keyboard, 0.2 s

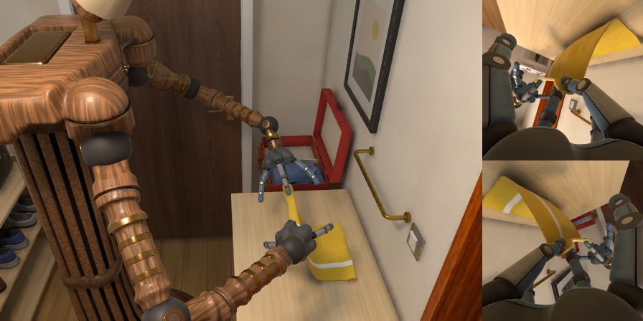R 190 1062 1030, 19 60 78, -28 -72 63, 0, tips 0 -5 181, 116 0 177, 0 12 182, -116 0 177. L 179 1059 1273, 25 60 -76, 24 72 65, 0, tips 0 8 181, 115 0 177, 1 -8 183, -115 0 177. Base. Camera 1341, 0 58 81, 100 1 0

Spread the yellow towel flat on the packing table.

R> a14 f15 s1 j2 L> a16 f15 j2
